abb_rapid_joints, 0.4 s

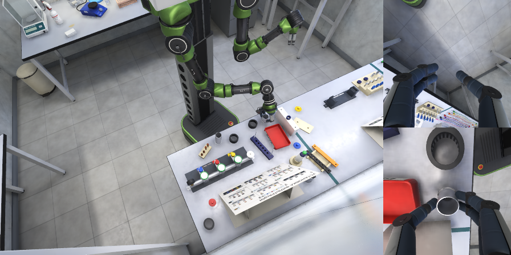R joints -42 10 90 -35 -79 -120, 479 59 37, 0 0 -100, -95 30 0, 31, tips 0 -25 145, 12 23 147, -12 24 146. L joints 51 -4 135 -40 -99 -125, 252 553 206, 9 18 -98, -51 86 11, 34, tips 0 26 145, 12 -25 146, -12 -25 146. Torso joints 658. Base. Camera 771 -664 1218, -42 25 -87, 66 75 -10
T_ROB_R: MoveAbsJ [-42.3,10.0,90.2,-34.5,-79.4,-120.2], vmax, fine, tool0;
T_ROB_R: g_MoveTo 31.4;
T_ROB_R: Set_thumb [0.0,-24.9,144.9];
T_ROB_R: Set_index [11.5,23.3,146.6];
T_ROB_R: Set_middle [-11.5,23.8,146.4];
T_ROB_L: MoveAbsJ [51.1,-3.9,134.7,-39.7,-99.2,-125.4], vmax, fine, tool0;
T_ROB_L: g_MoveTo 34.1;
T_ROB_L: Set_thumb [0.0,26.0,145.4];
T_ROB_L: Set_index [11.5,-25.0,146.4];
T_ROB_L: Set_middle [-11.5,-25.5,146.1];
Set_torso [658.2];
Set_base [0.0,0.0,0.0];

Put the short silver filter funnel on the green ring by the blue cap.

T_ROB_R: MoveAbsJ [-39.5,10.1,101.8,-35.7,-91.8,-122.9], vmax, fine, tool0;
T_ROB_R: g_MoveTo 15.7;
T_ROB_R: Set_thumb [0.0,-14.1,141.4];
T_ROB_R: Set_index [11.5,13.2,143.5];
T_ROB_R: Set_middle [-11.5,13.8,143.5];
T_ROB_L: Set_thumb [0.0,25.8,145.2];
T_ROB_L: Set_index [11.5,-25.7,146.1];
T_ROB_L: Set_middle [-11.5,-25.4,146.1];
Set_base [0.0,-0.1,0.0];
